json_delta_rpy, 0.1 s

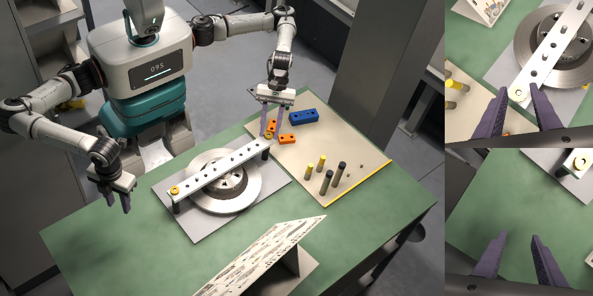R 484 -327 213, 0 0 -100, 86 51 0, 44. L 473 246 155, 36 -35 -86, -71 -71 0, 39. Base. Camera 1218 -507 1414, -49 37 -79, 56 83 3

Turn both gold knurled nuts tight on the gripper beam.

{"right": {"position": {"x": 0.4, "y": 14.5, "z": -1.5}, "rotation": {"roll": 0.0, "pitch": 0.0, "yaw": 3.0}}, "left": {"position": {"x": -0.2, "y": -0.4, "z": 4.9}, "rotation": {"roll": 0.6, "pitch": 0.8, "yaw": 1.0}}}
